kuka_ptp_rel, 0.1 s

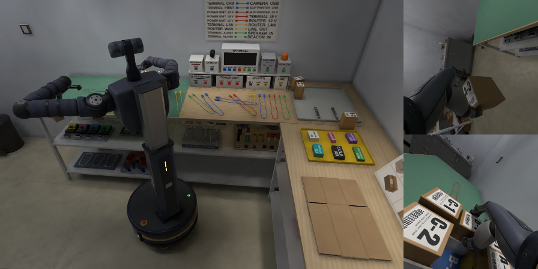R joints 79 35 -89 41 136 -40 -61, 762 -272 95, 24 21 -95, 72 62 32, 51, tips 13 14 124, 24 79 125, 7 80 125, -10 43 56, -22 41 51. L joints 119 72 -114 128 53 -93 53, 466 397 221, -9 49 -87, -99 -17 0, 73, tips 15 -1 124, 24 -89 126, 6 -90 125, -10 -43 56, -22 -42 51. Torso joints 679. Base. Camera -1222 477 1091, 64 -46 -62, -60 -80 -3

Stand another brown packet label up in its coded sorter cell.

R: PTP_REL {A1 -0.11, A2 -0.12, A3 0.10, A4 -0.22, A5 0.03, A6 -0.05, A7 -0.15}
R: GRIP(35.8)
R: SET_thumb({thumb_x 1.6, thumb_y 0.2, thumb_z -0.1})
L: GRIP(58.4)
